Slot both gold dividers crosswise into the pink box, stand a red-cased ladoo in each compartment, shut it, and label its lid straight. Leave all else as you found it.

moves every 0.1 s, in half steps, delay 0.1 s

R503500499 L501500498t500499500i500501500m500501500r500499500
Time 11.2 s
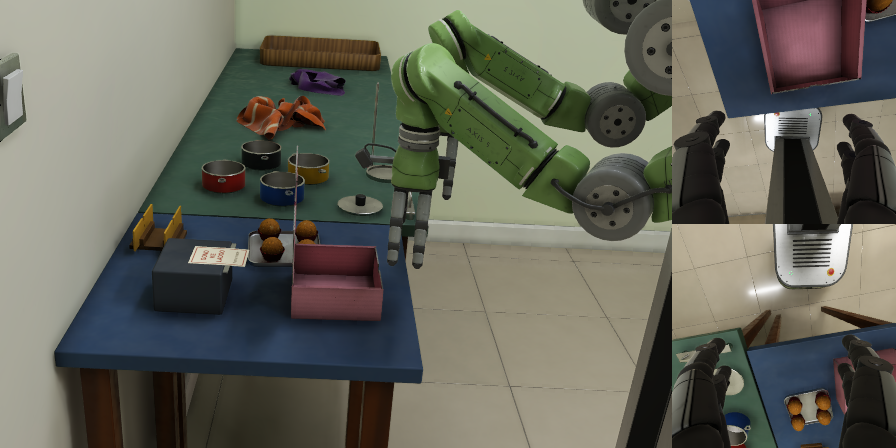C525 R554622581500600500483500401126t518426647i518574647m482574647r482426647e626587575 L535624520500600500517500599126t518574647i518426647m482426647r482574647e596589482

R501502503504498500500t500506500i500494500m500494500r500506500 L497500493496496502500t500494500i500506500m500506500r500494500
R500504512511494502500t500512500i500489500m500489500r500511500 L490502482492492505500t500488500i500512500m500512500r500488500
R494506525522484502500t500511500i500489500m500489500r500511500e496516502 L475506461484484511500t500489500i500512500m500512500r500488500e500498500
R489510540535472501500t500509499i500489499m500489499r500510499 L459508437474476519500t500491500i500511500m500511500r500489500
R479506548547462501500t500506500i500489500m500489500r500511500 L446504417464470527500t500494500i500511500m500511500r500489500
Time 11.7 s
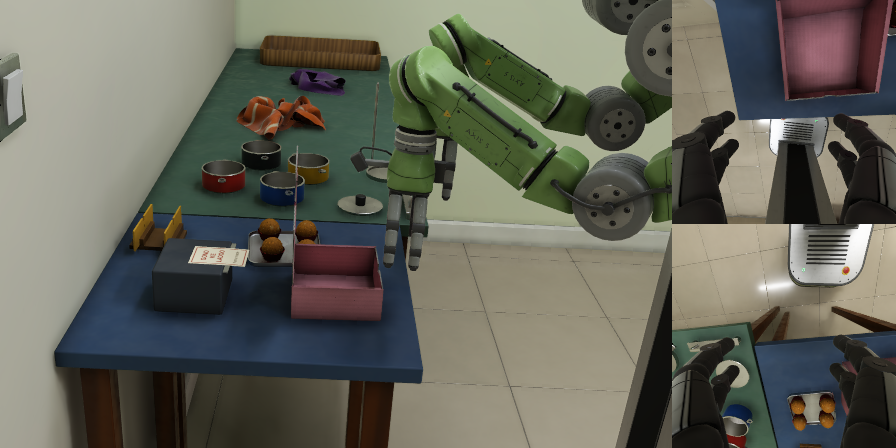C525 R553624585499599511491511401109t518438647i518562647m482562647r482438647e626589575 L531626514495599491508509599108t518562647i518438647m482438647r482562647e596589482

R469498554553454502500t500505500i500489500m500489500r500511500 L440496404458468533500t500495500i500511500m500511500r500489500
R458486552553450505500t500506500i500488500m500488500r500512500 L437488397454470535500t500495500i500511500m500511500r500489500
R451474548553448505500t500507500i500489500m500489500r500511500 L436478399455476538500t500493500i500511500m500511500r500489500
R446464542554446503500t500508500i500489500m500489500r500511500 L436466403454482540500t500492500i500511500m500511500r500489500
R441456534554446501500t500508500i500488500m500488500r500512500 L433456407454486540500t500491500i500512500m500512500r500488500
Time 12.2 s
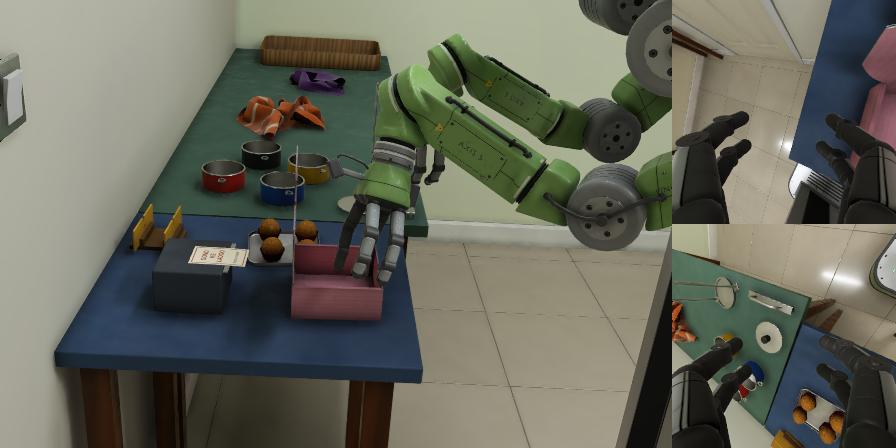C525 R543620600483584551530554421082t518448647i518546647m482546647r482454647e625595575 L513623488474584453476541588082t518552647i518454647m482454647r482546647e595593483

R438448527554448501500t500508500i500488500m500488500r500512500 L428446415456494541500t500491500i500512500m500512500r500488500
R437440522556448502500t500509500i500488500m500488500r500512500 L422440425456504541500t500491500i500512500m500512500r500488500
R437432515557450503500t500509500i500488500m500488500r500512500 L414436442457514542500t500492500i500512500m500512500r500488500
R436426507557452503500t500510500i500488500m500488500r500512500 L407434461458524540500t500490500i500513500m500513500r500488500
R438420501557456503500t500512500i500493500m500493500r500511500 L401434481464534539500t500488500i500506500m500506500r500494500
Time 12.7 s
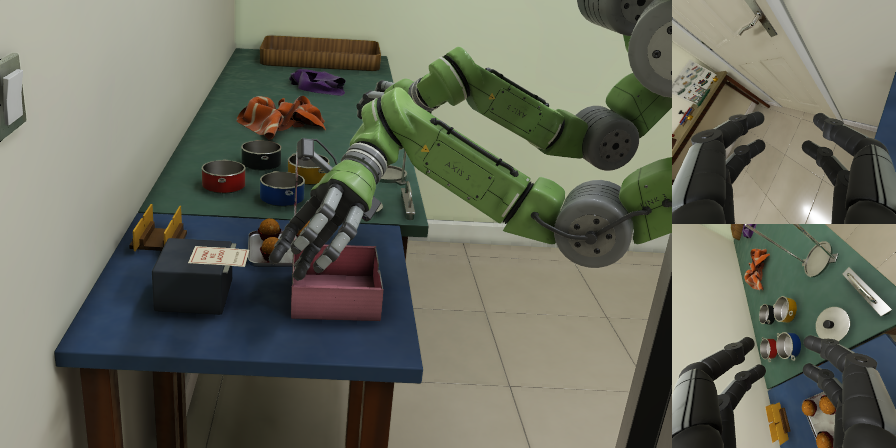C525 R525605607454553572556580477051t518461647i518528647m482528647r482471647e624599576 L491607468449548429458559569051t518539647i518472647m482472647r482528647e592599483

R440416498560458502500t500512500i500494500m500494500r500506500 L397436502471542536500t500488500i500506500m500506500r500494500
R446412492562460503500t500512500i500496500m500496500r500504500 L402438521476546535500t500487500i500504500m500504500r500496500
R450410485562464506500t500503499i500494498m500494498r500506498 L408438534481550535500t500496499i500508498m500508498r500492498
R455406481564468507500t500511496i500481493m500481493r500519493 L418438548484554537500t500488496i500520493m500520493r500480493
R460404477566470508500t500504500i500499500m500499500r500499500 L428436559487554536500t500498500i500501500m500501500r500499500
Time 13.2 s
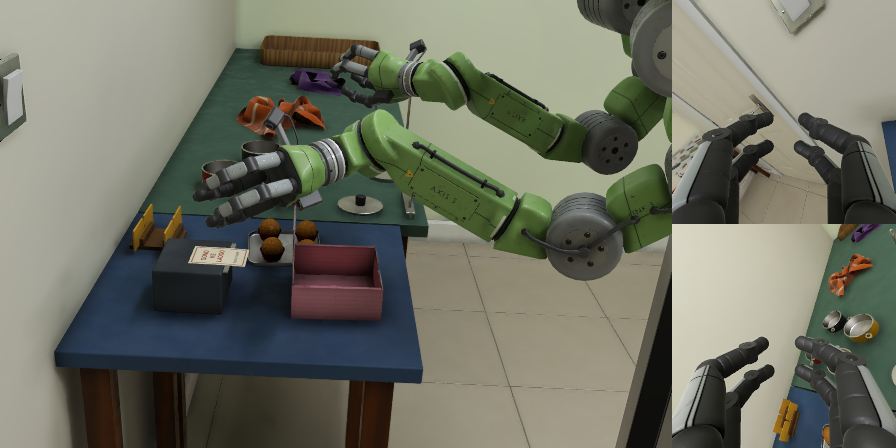C525 R510584606431517570554577534028t518476647i518520647m482520647r482480647e624601576 L467592471418515444464563569027t518523647i518480647m482480647r482520647e589604483

R467404470566472508500t500507499i500493498m500493498r500507498 L443434566489556536500t500492498i500507498m500507498r500493498
R471406463567472509500t500512497i500487495m500487495r500512495 L456430571494558536500t500502502i500490503m500490503r500510503
R475412456567474509500t500499501i500506502m500506502r500494502 L474430576495558535500e493504493
R481420451568474507500 L489432578495558535500
R486434447565476505500i500514505m500513504 L504436573494556532500
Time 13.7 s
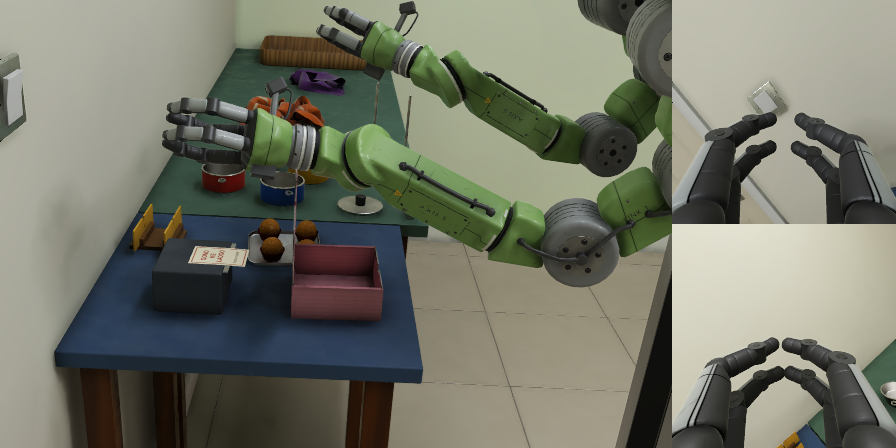C525 R500556595415473546534539586008t518485645i518509644m482510644r482490644e624602576 L452573492402481494483559579021t518519647i518483646m482483646r482518646e586606481

R491450447561478505500 L518444566495552527500
R492464445558478501500 L528448560494548525500
R490482440561476496500 L541454566490552524500e500446493
R491500435566474489500r500499500e508478498 L553460571483558523500e491482492
R489524441563476483500e501492498 L560476566479558518500e488504493
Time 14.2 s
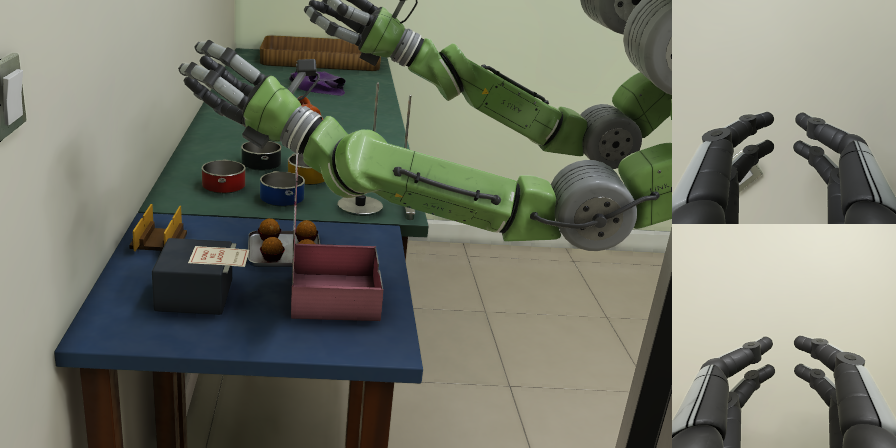C525 R496546580410458508515486598023t518480647i518519647m482520646r482481647e626598575 L459558510417460538505563578023t518520647i518481646m482481646r482520646e587591479

R484552438568478470500 L563490558479554515500
R483576452568484460500 L573494550474552515500
R493582470559486459500 L586504544467552515500
R500590488554490456500 L594518535459552517500
R505596503550496454500 L597530523454550516500e486502489
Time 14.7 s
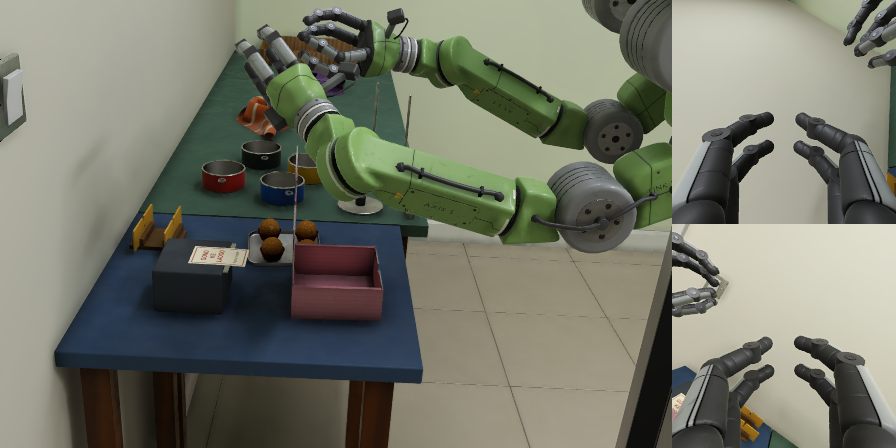C525 R493563567403489478489438578023t518480647i518519647m482520646r482480647e626595575 L478558525450466579527581552023t518520647i518481646m482481646r482520646e586591477

R510598518549504452500e501482498 L592542508449544518500e489502488
R518596532547508451500 L587552493445538520500
R527586543545514450500 L578562478441532520500
R536578551544518452500 L568564462437528522500e490498489
R546562559545520455500 L552562450437520522500
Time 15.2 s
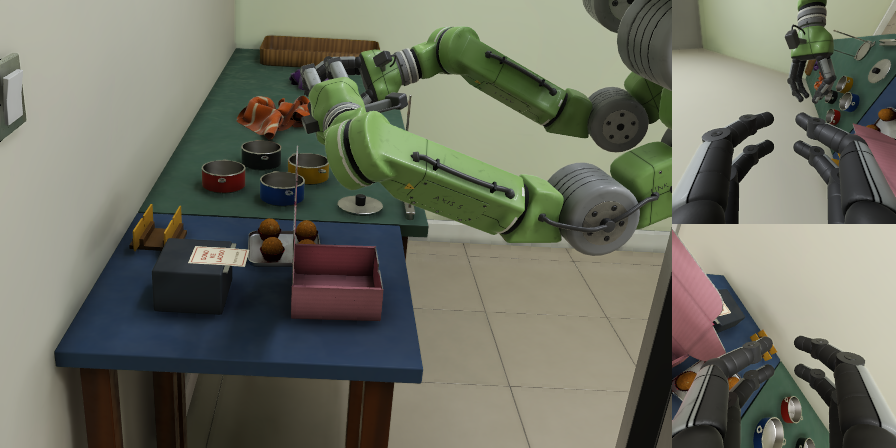C525 R496587573407535487464423552023t518480647i518519647m482520646r482480647e627590574 L499570525480499598524597506023t518520647i518481646m482481646r482520646e585591475

R553548562546522456500 L536558442442512521500
R561528561548524457500 L523544448453508515500e494500491
R568512557549524460500 L513528461468504510500e492504495
R577488546552520462500e498494503 L507514478481502507500e495502497
R584468531558514461500
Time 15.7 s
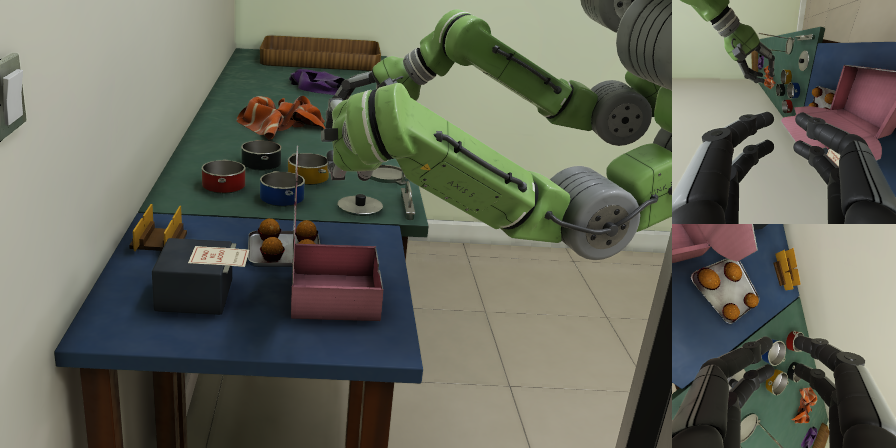C525 R511599590428565525441424529023t518480647i518519647m482520646r482480647e628587575 L508585512487539591508592462023t518520647i518481646m482481646r482520646e584591473

R584452510558504461500
R577442487552494462500
R561450474541488469500
R539466475527486479500
R519482484513490487500
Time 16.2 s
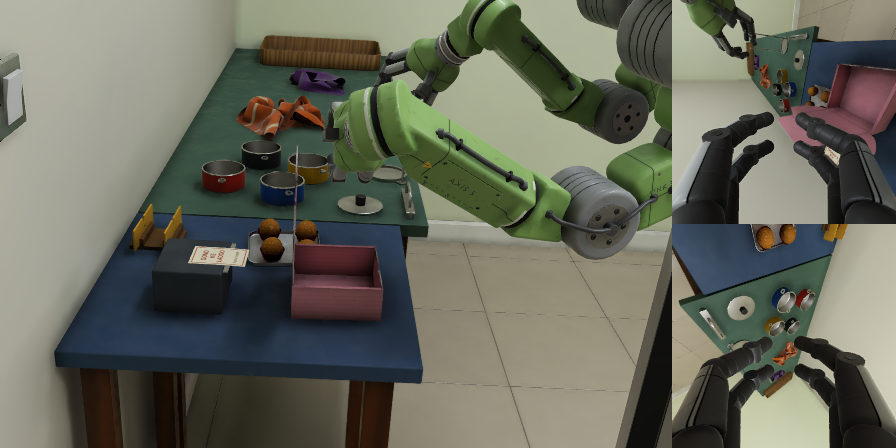C525 R532587593450565557420441497023t518480647i518519647m482520646r482480647e626587577 L508585511487542590506591459023t518520647i518481646m482481646r482520646e584591473

hold
R502498497
R501500498500500500500
hold
R503500499
hold
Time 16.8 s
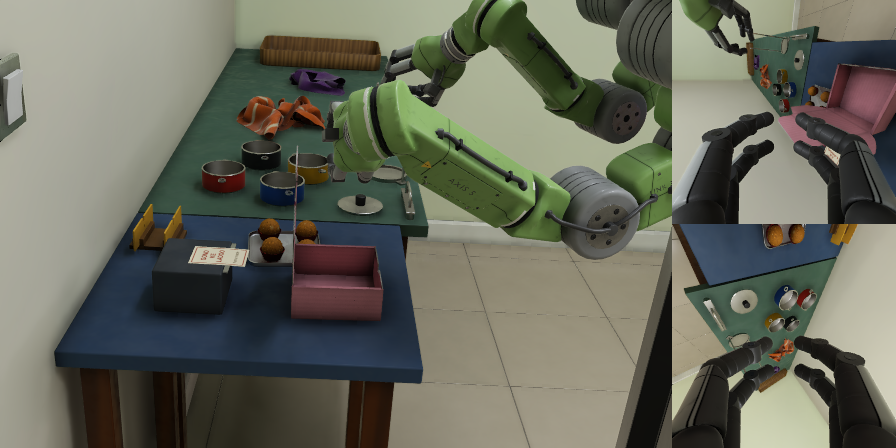C525 R534585591451564559417446490023t518480647i518519647m482520646r482480647e625587577 L508585511487542590506591459023t518520647i518481646m482481646r482520646e584591473

hold
L504498500
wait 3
B500499503
B500496511
B499491522
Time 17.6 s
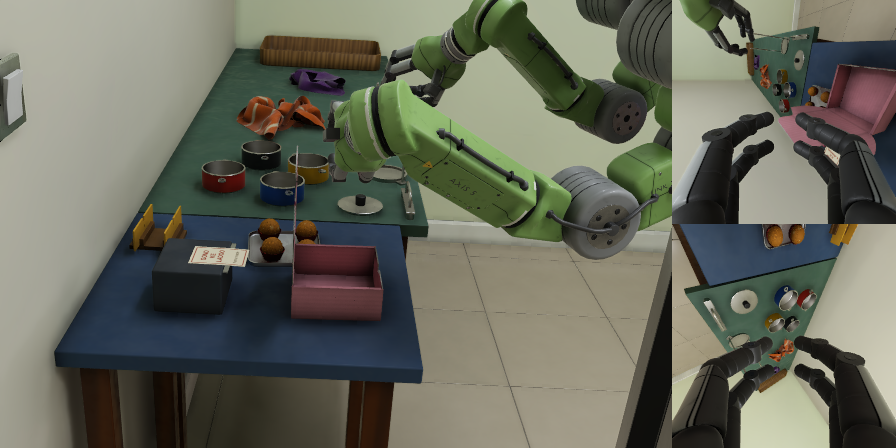C525 R534585590451564559417446490023t518480647i518519647m482520646r482480647e625587577 L508585511487542590506591459023t518520647i518481646m482481646r482520646e584591473

B499486533
B499482543
B500479552
B500476560
B500473568
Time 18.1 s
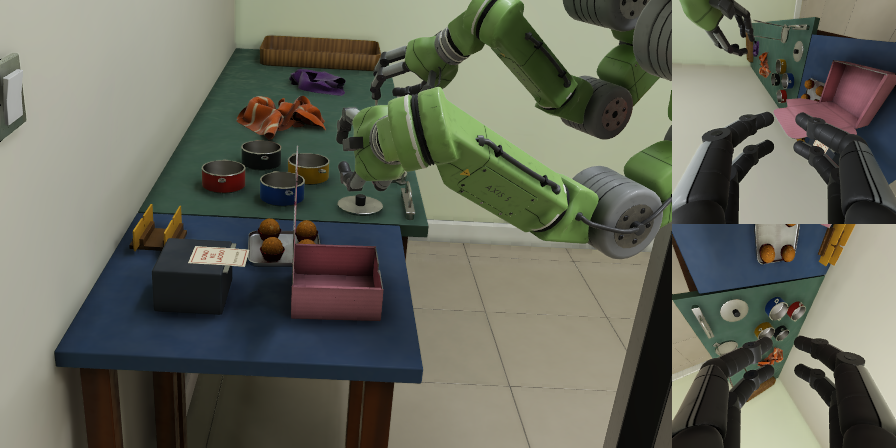C525 R528585585444564552419446479023t518480647i518519647m482520646r482480647e620587583 L512585503475542587511591460023t518520647i518481646m482481646r482520646e593591474

B499470574
B499469578
B500468580
B500467582
B500466582
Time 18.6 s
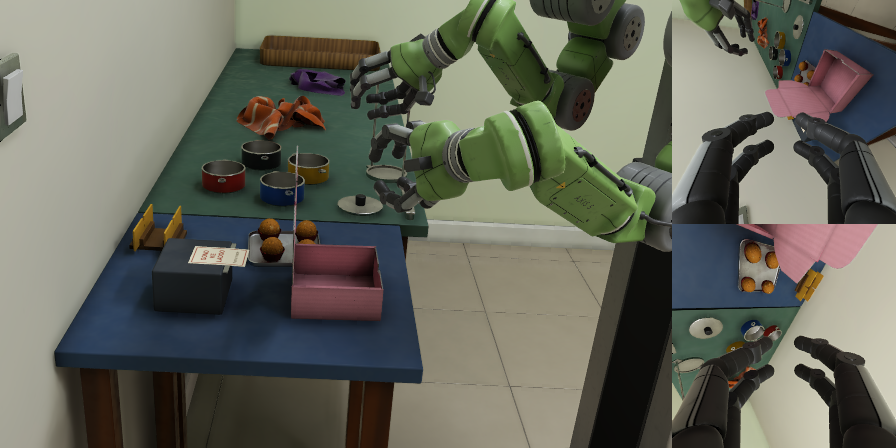C525 R518585571433564537426446460023t518480647i518519647m482520646r482480647e606587593 L522585488455542579521591464023t518520647i518481646m482481646r482520646e609591481

B500467580
B500469577
B500471572
B500474566
B500477558
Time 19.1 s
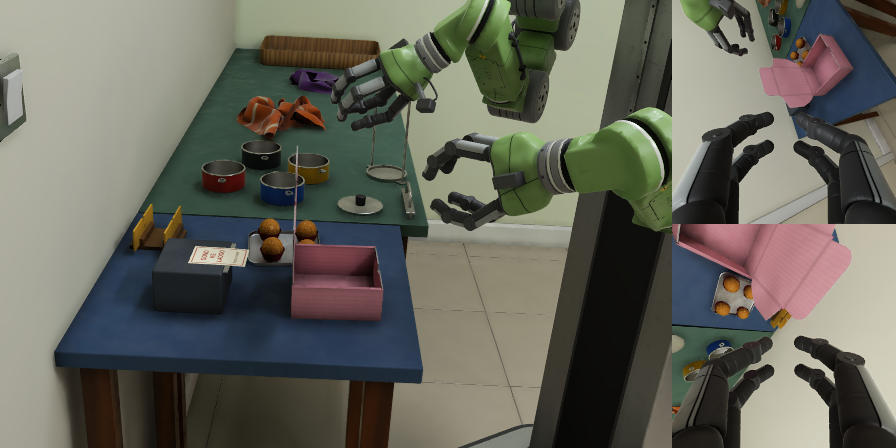C525 R510585552425564514442446439023t518480647i518519647m482520646r482480647e588587599 L540585475433542561531591472023t518520647i518481646m482481646r482520646e623591493

B499480550
B499484540
B499488530
B500493519
hold
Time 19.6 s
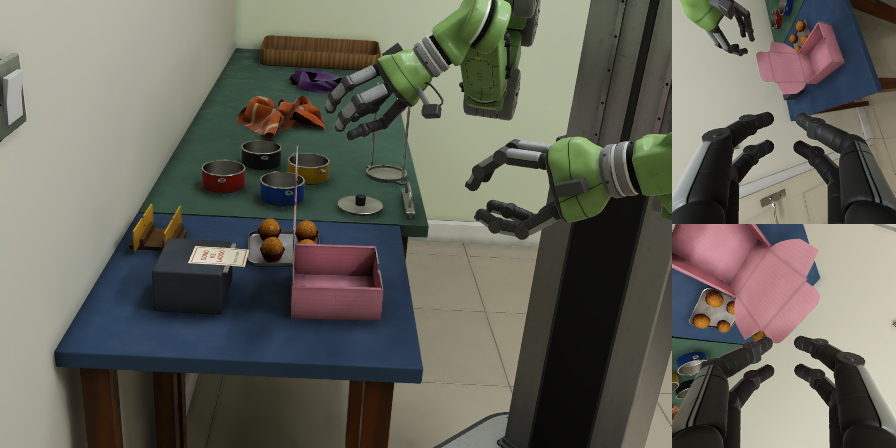C525 R508585541423564501453446430023t518480647i518519647m482520646r482480647e578587600 L551585469423542548535591478023t518520647i518481646m482481646r482520646e630591502

hold
hold
hold
hold
hold
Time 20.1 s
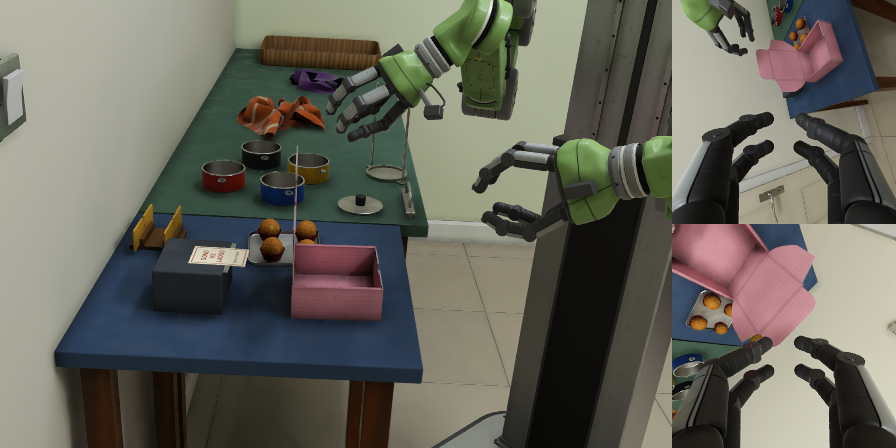C525 R508585539423564500454446429023t518480647i518519647m482520646r482480647e577587600 L552585468423542548536591478023t518520647i518481646m482481646r482520646e631591502

R489496510t500502500i500499500m500498500r500502500e500506493
R474494515499502497500t500504499i500494498m500495499r500505499
R450492523497506493500t500501500i500499500m500498500r500502500
R428490533494512491500
R408496542491518487500
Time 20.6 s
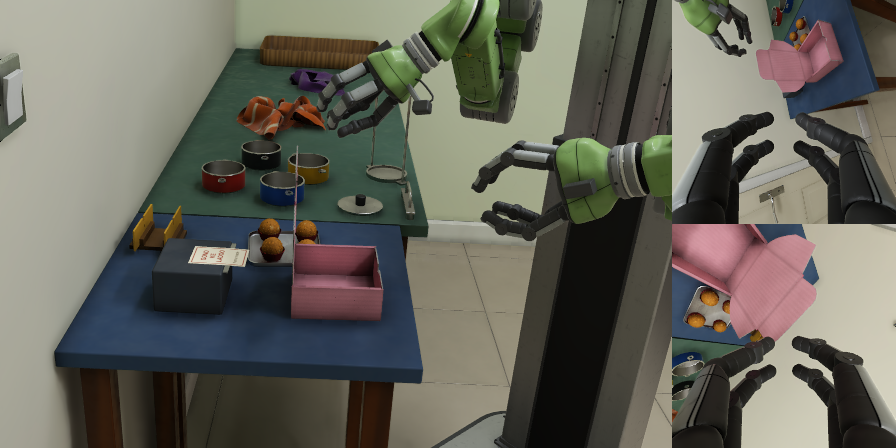C525 R503585542425566501452446431017t518483646i518516646m482517646r482483646e576588598 L552585468423542547536591478023t518520647i518481646m482481646r482520646e631591502

R399508545492522483500
R399524545489524479500
R404538544487528475500
R410550543485528474500m500501500
R415560541485528474500
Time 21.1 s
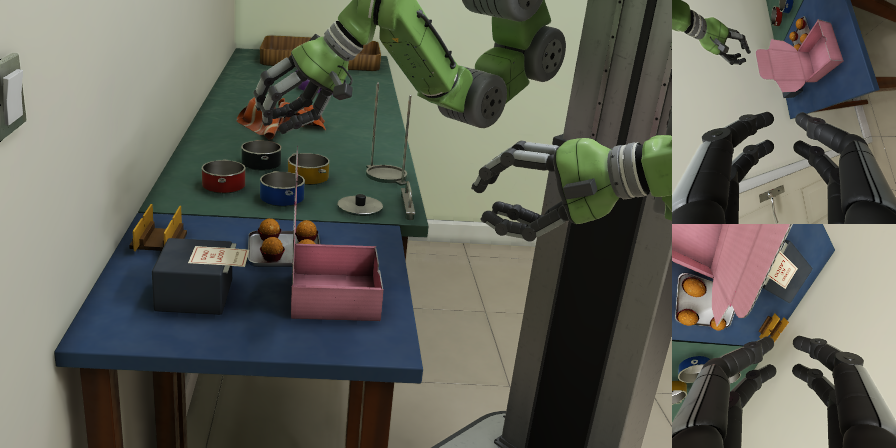C525 R478589553438578509430451448020t518482646i518518647m482517646r482483646e564585587 L552585468423542547536591478023t518520647i518481646m482481646r482520646e631591502

R420568542486528473500
R422570541486526473500
R423572544486524473500
R423572544485524474500
R425574545487524475500
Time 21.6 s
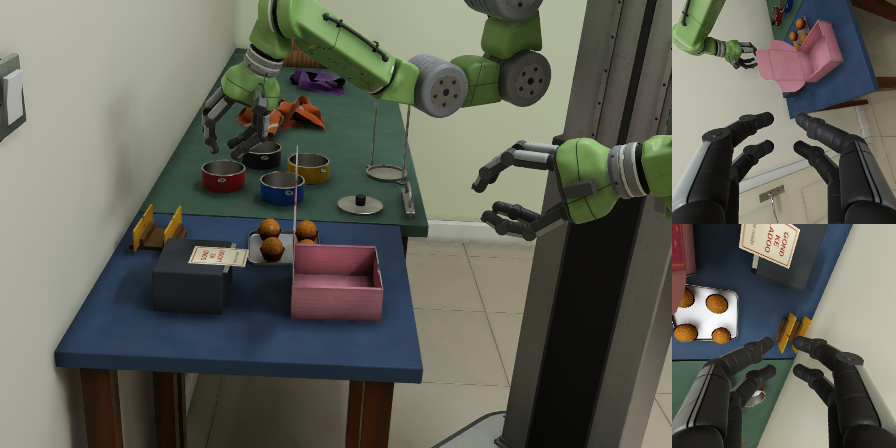C525 R459605563460591511411465470020t518482646i518518647m482518646r482483647e546580584 L552585468423542547536591478023t518520647i518481646m482481646r482520646e631591502

R425574545488524474500
R428576544486522473500
R432578545486522473500
R446580537489522476500
R461576528491520480500
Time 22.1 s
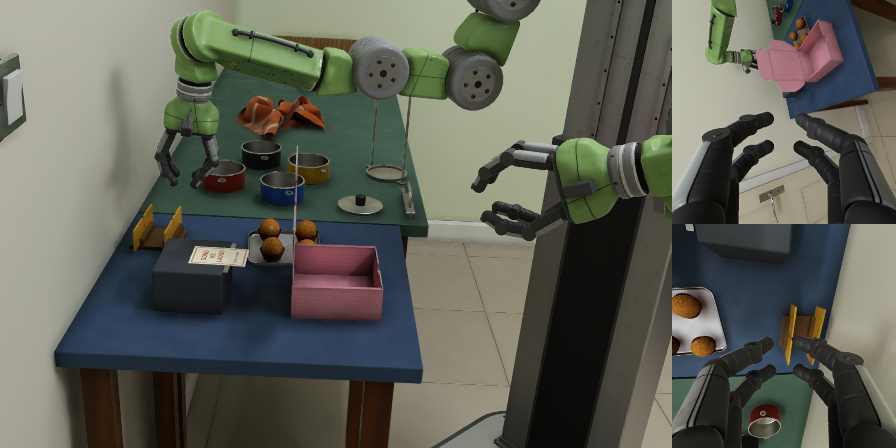C525 R438627576489599505401490495020t518482646i518518647m482518646r482483647e520573586 L552585469423542547536591478023t518520647i518481646m482481646r482520646e631591502

R482560514493512489500
R495538504496506495500
R503518499
hold
R504500498
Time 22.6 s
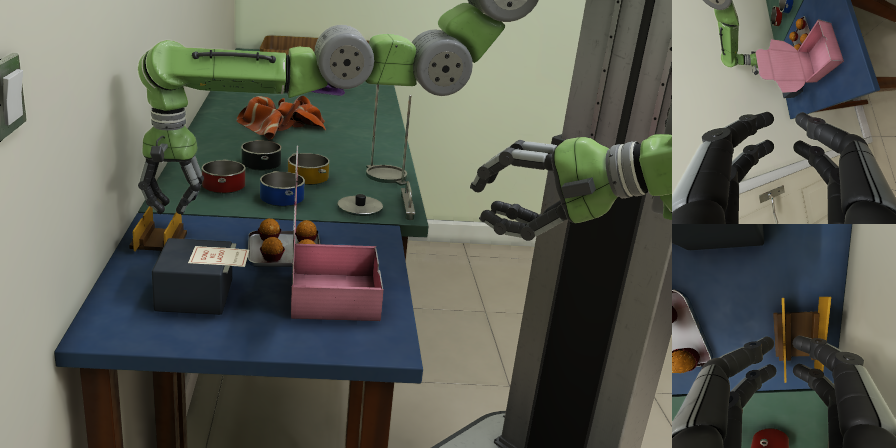C525 R432641579501600500400501506020t518482646i518518647m482518646r482483647e509571588 L552585469423542547536591478023t518520647i518481646m482481646r482520646e631591502

hold
hold
hold
R504496500
hold
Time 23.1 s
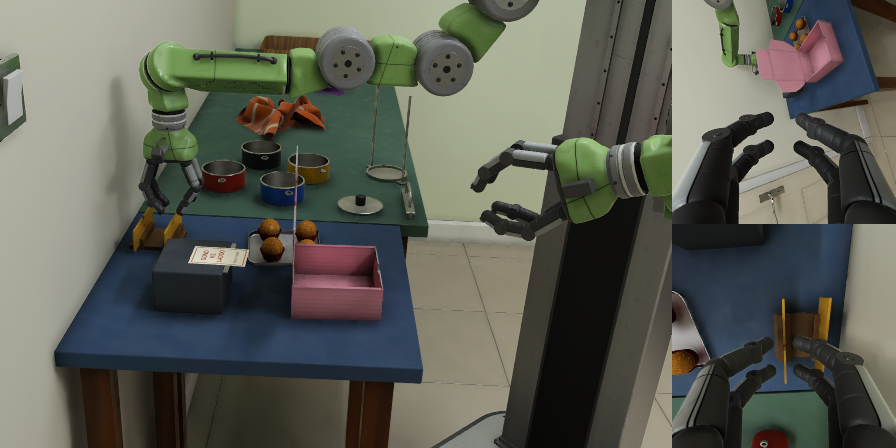C525 R432641579500600500400500505020t518482646i518518647m482518646r482483647e509571588 L552585469423542547536591478023t518520647i518481646m482481646r482520646e631591502

hold
hold
R503508499
R503518499e499518497 Le499498497
R503528499
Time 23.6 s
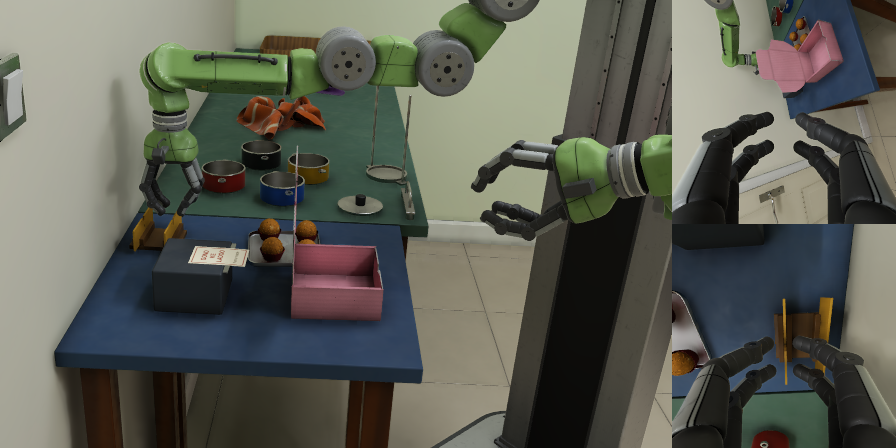C525 R433641579500600500400500506020t518482646i518518647m482518646r482483647e509571588 L552585469423542547536591478023t518520647i518481646m482481646r482520646e631591502

R503532499
R500526500
R500516500
R502504501
R504500500
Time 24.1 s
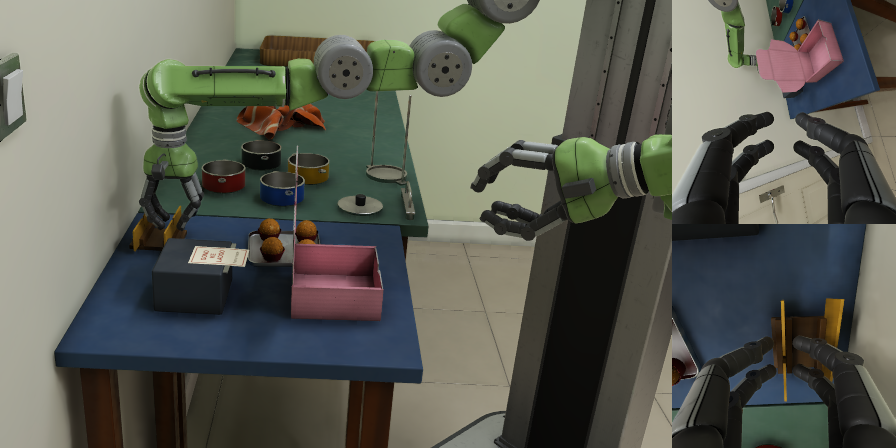C525 R432649579500600500400500505020t518482646i518518647m482518646r482483647e508575588 L552585469423542547536591478023t518520647i518481646m482481646r482520646e631591502

hold
hold
Rt500503500i500497500m500498500r500503500
Rt500505500i500495500m500496500r500505500
Ri500495500m500496500
Rt500505500i500495500m500495500r500505500
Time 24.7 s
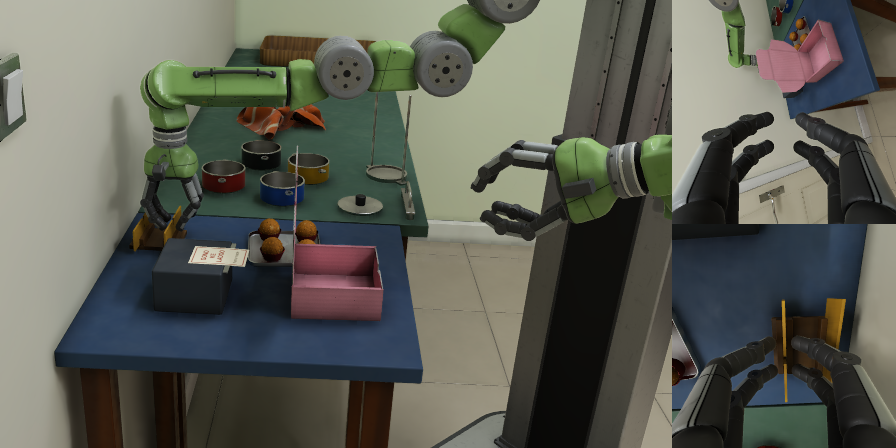C525 R432649579500600500400500505014t518485646i518515647m482516646r482485647e509575588 L552585469423542547536591478023t518520647i518481646m482481646r482520646e631591502

Rt500505500i500495500m500495500r500505500
Rt500505500i500495500m500495500r500505500
Rt500505500i500494500m500495500r500505500
Rt500505500i500494500m500495500r500505500
Rt500502500i500499500m500495500r500505500
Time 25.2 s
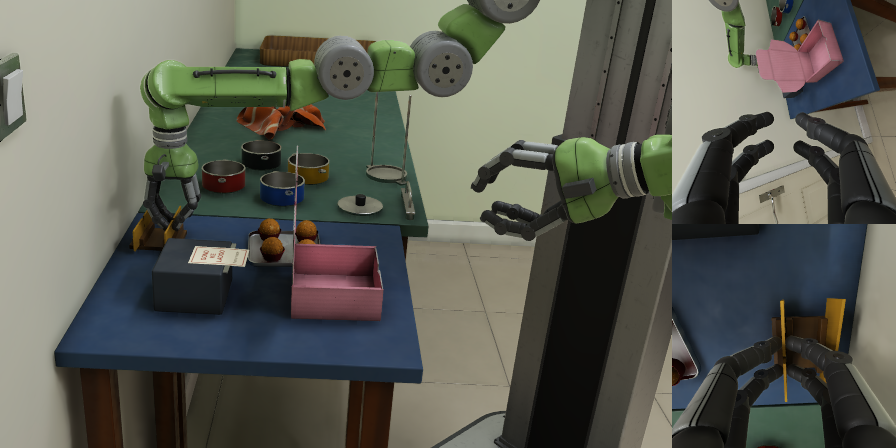C525 R432649579500600500400500505002t518491647i518509647m482510647r482491647e509575588 L552585469423542547536591478023t518520647i518481646m482481646r482520646e631591502

Rt500503498i500494497m500496498r500505498
Rt500509495i500485492m500487493r500513493
Rt500515492i500476487m500478488r500522487
Rt500517491i500475486m500476487r500523486
R503496499
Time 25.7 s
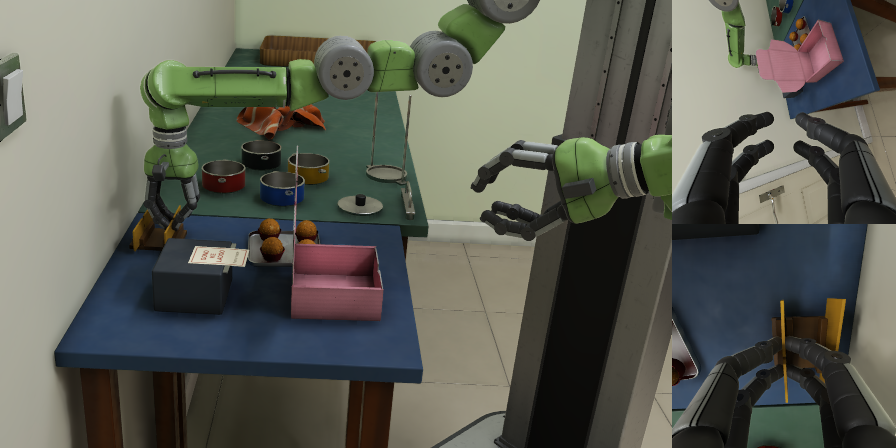C525 R433649579500600500400500505000t518493646i518507646m482508646r482494646e509575588 L552585469423542547536591478023t518520647i518481646m482481646r482520646e631591502

R502484501502498501500
R503468499
R507444485499498502500e507488493
R512428470499498502500e511486486
R522424446498496503500
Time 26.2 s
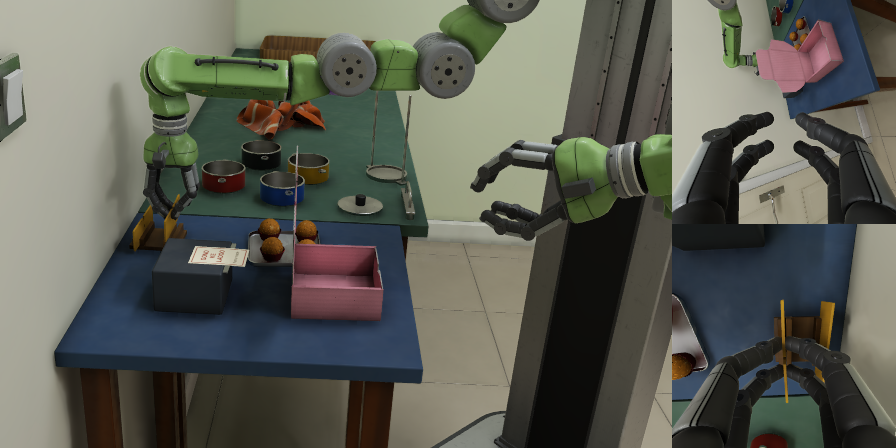C525 R433641577499600500400499504000t518494646i518507646m482507646r482494646e510574587 L552585469423542547536591478023t518520647i518481646m482481646r482520646e631591502

R532430423498494503500
R538440408498492503500
R540448402498492503500
R544456403497492505500
R545460401497492505500
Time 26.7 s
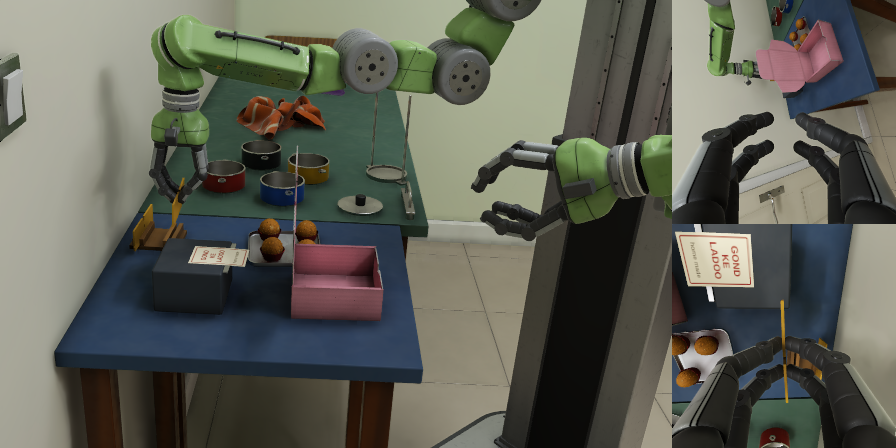C525 R441625555495600498400495498000t518494646i518507646m482507646r482494646e517570580 L552585469423542547536591478023t518520647i518481646m482481646r482520646e631591502

R548466400497492505500
R550470401497492505500
R553474404496492507500
R556478403496492507500
R559484402496492507500
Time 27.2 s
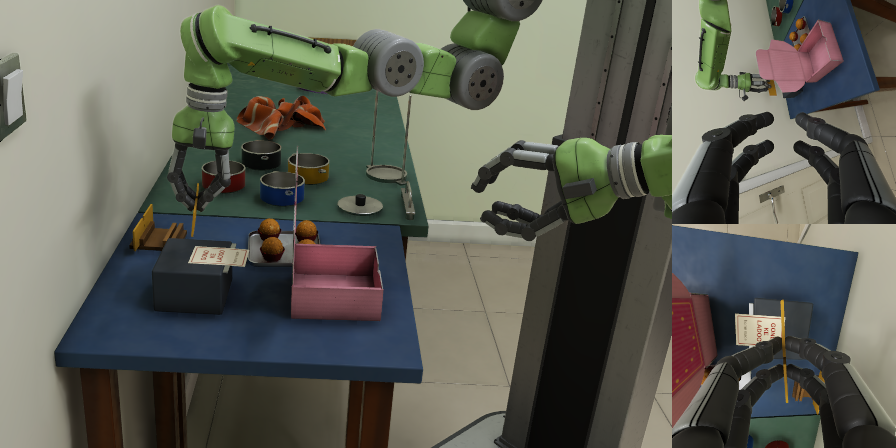C525 R451617532489599496401489492000t518494646i518507646m482507646r482494646e526568570 L552585469423542547536591478023t518520647i518481646m482481646r482520646e631591502

R559486402496492507500e531504462
R561490406497492505500e529506464
R566494409497492505500e529504464
R571500410497492505500e531506465 Le499498497
R575506415497494505500
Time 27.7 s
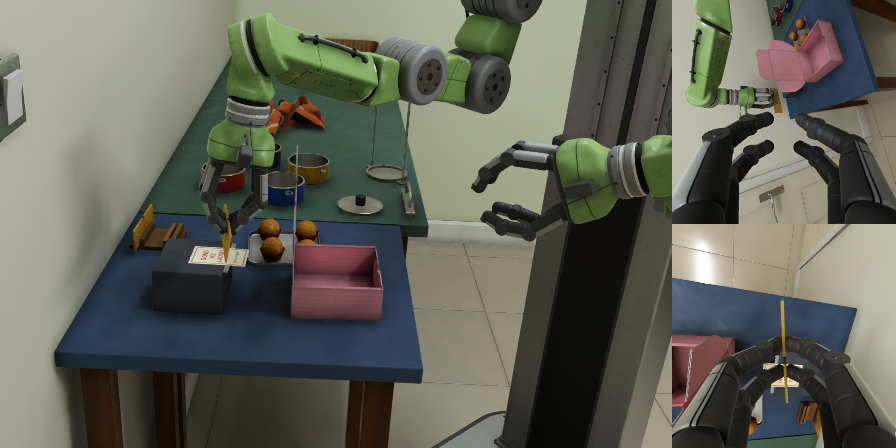C525 R469614503483598492403482484000t518494646i518507646m482507646r482494646e534569560 L552585468423542547536591478023t518520647i518481646m482481646r482520646e631591502

R580512420495494504500
R584516430496494502500
R591526446
R597534466500500500500
R595540503503504495500
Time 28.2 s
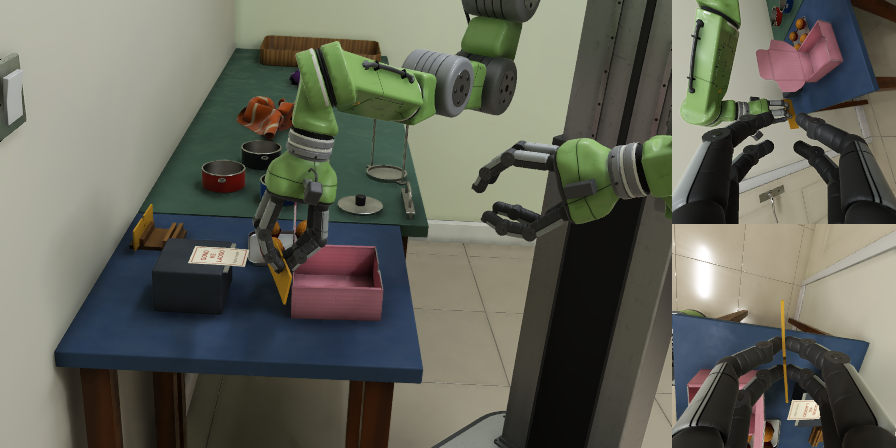C525 R490620484481598489404479481000t518494646i518507646m482507646r482494646e544572553 L552585468423542548536591478023t518520647i518481646m482481646r482520646e631591502

R586540540504508490500
R566534576505510489500e537530558 Le498498499
R545526599506512487500
R525518610507512485500
R512514616507512485500
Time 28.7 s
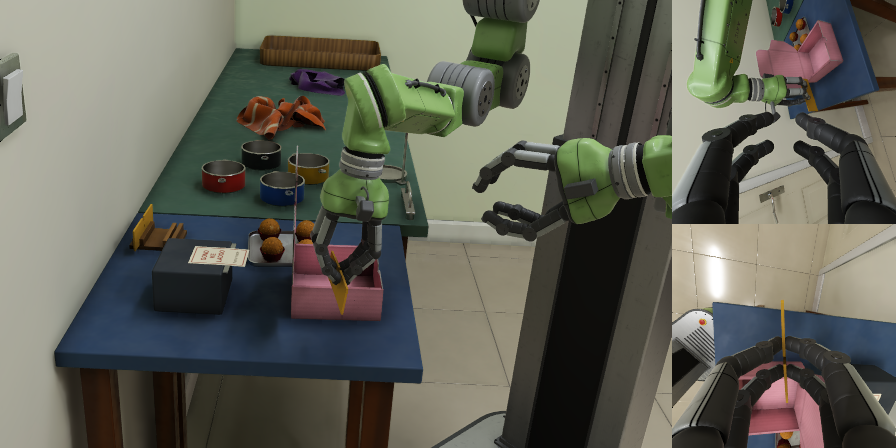C525 R509628499488599494402487488000t518494646i518507646m482507646r482494646e556579565 L552585468423542548536591478023t518520647i518481646m482481646r482520646e631591502

R504510618506512487500
R497506618507510488500
R490508610506508490500
R488514594505506492500
R491522563
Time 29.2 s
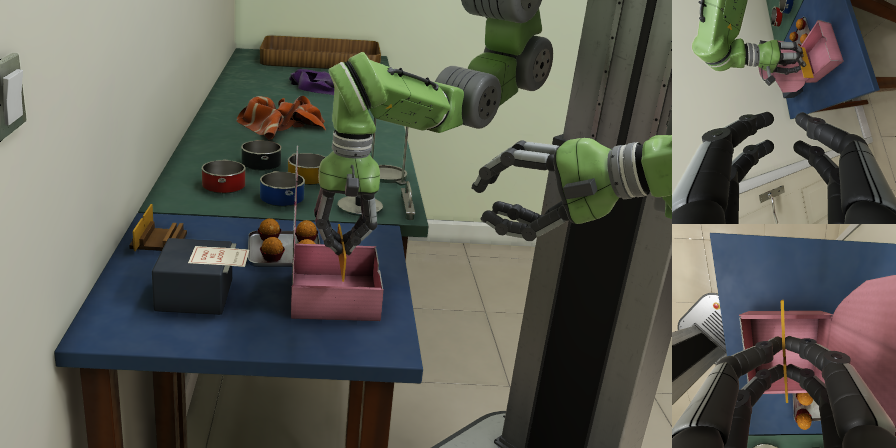C525 R509631528497600498400497496000t518494646i518507646m482507646r482494646e563585582 L552585468423542548536591478023t518520647i518481646m482481646r482520646e631591502

R496524533504502498500
R498516511
hold
hold
hold
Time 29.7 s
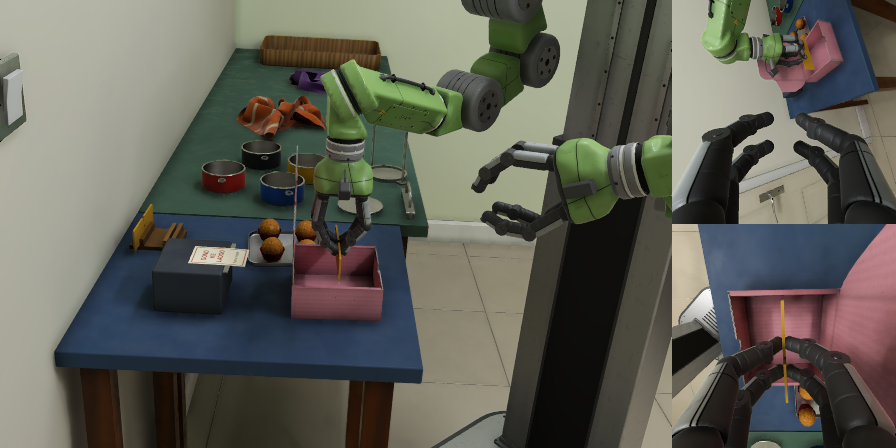C525 R508635534499600500400499498000t518494646i518507646m482507646r482494646e564587585 L552585468423542547536591478023t518520647i518481646m482481646r482520646e631591502

hold
hold
R501498503
R500500504
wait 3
R502506501498502499500
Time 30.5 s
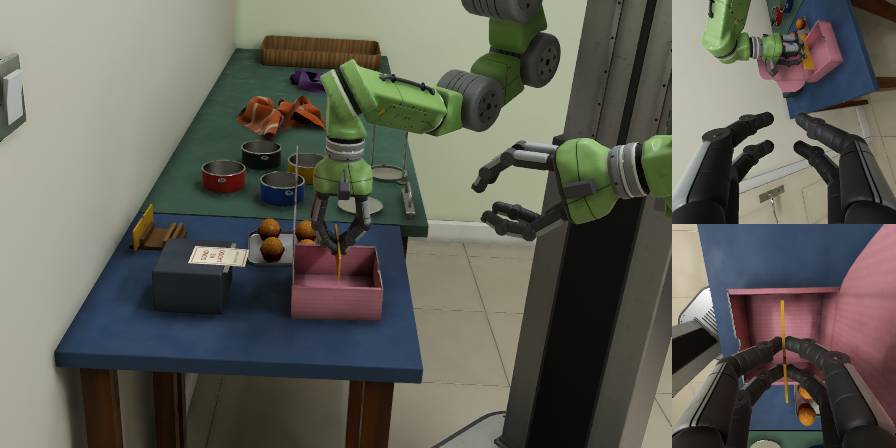C525 R508635534499600501400499498000t518494646i518507646m482507646r482494646e564587585 L552585468423542547536591478023t518520647i518481646m482481646r482520646e631591502

R502514501e498514499 Le500498500
R499530502
R499544502501502498500
R501550503501504498500
R501550503
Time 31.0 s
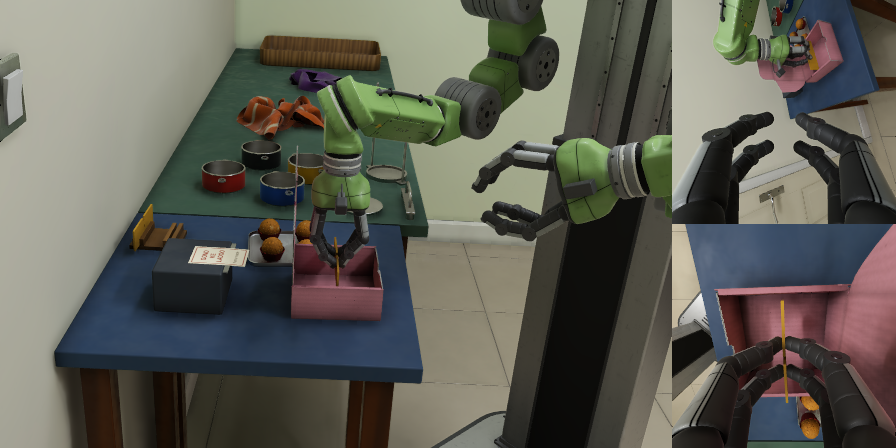C525 R508642534501600501400501499000t518494646i518507646m482507646r482494646e564591585 L552585468423542547536591478023t518520647i518481646m482481646r482520646e631590502

R501538503
R501524503
R502512501
R502508501500500500500
hold
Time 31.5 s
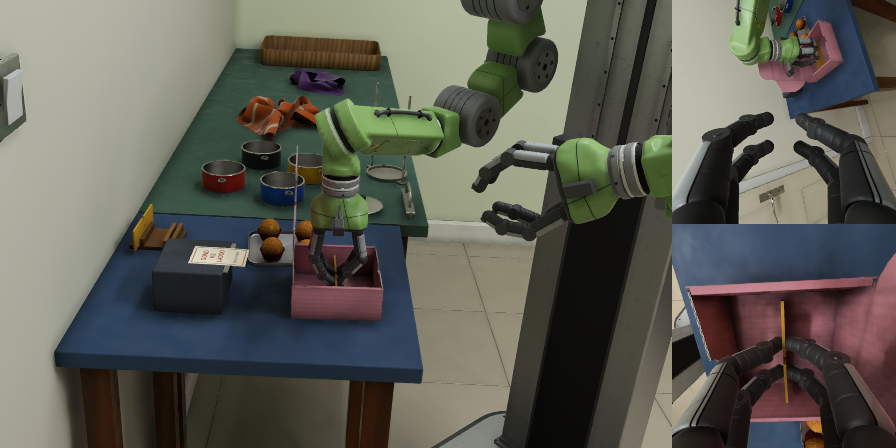C525 R508650534501600501400501500000t518494646i518507646m482507646r482494646e564594586 L552585468423542547536591478023t518520647i518481646m482481646r482520646e631590502

hold
hold
Rt500508496i500488494m500488494r500511494
Rt500501500i500499500m500499500r500501500
Rt500499500i500501500m500501500r500499500
Rt500498500i500501500m500502500r500499500
